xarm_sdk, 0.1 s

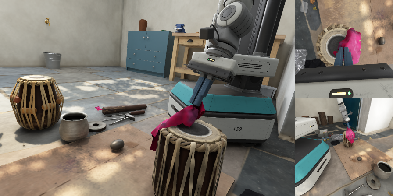R 388 509 325, 35 11 -93, 58 -80 12, 2. Camera 587 908 433, -16 -95 -26, -98 14 10
arm.set_servo_cartesian([388.2, 508.8, 324.8, 172.6, -20.2, 38.4])
arm.set_gripper_position(18)

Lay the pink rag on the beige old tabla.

arm.set_servo_cartesian([365.0, 534.1, 306.5, 173.0, -20.5, 41.8])
arm.set_gripper_position(48)
